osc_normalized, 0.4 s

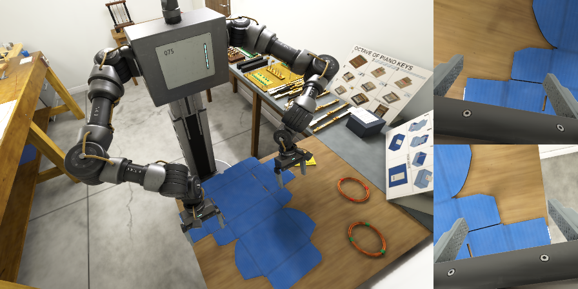R 601 -192 890, 40 1 -91, 3 -100 0, 110. L 570 217 891, 40 1 -91, 3 -100 0, 110. Base. Camera 887 -210 1632, -64 24 -73, 44 89 -10

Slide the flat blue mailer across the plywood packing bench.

[-0.007, 0.002, -0.090, 0.000, 0.000, 0.000, -0.27, -0.015, -0.001, -0.097, 0.014, -0.006, 0.001, -0.27, 0.000, 0.000, 0.000]
